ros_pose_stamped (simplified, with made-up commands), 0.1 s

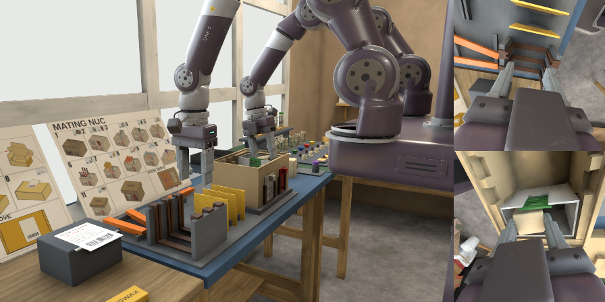R 434 -87 125, -20 -2 -98, 98 8 -20, 52. L 402 278 150, 1 -1 -100, -100 -8 -1, 56. Base. Camera -121 855 379, 58 -78 -21, -80 -60 -1
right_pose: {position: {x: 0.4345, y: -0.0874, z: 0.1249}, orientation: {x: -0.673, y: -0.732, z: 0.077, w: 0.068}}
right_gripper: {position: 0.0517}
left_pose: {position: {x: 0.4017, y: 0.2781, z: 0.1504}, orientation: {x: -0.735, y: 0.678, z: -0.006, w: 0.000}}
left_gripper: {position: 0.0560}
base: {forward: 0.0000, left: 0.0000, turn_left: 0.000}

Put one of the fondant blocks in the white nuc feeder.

right_pose: {position: {x: 0.4340, y: -0.0881, z: 0.1186}, orientation: {x: -0.673, y: -0.733, z: 0.077, w: 0.068}}
right_gripper: {position: 0.0417}
left_pose: {position: {x: 0.4018, y: 0.2781, z: 0.1504}, orientation: {x: -0.735, y: 0.678, z: -0.005, w: 0.000}}
base: {forward: 0.0000, left: 0.0000, turn_left: -0.001}
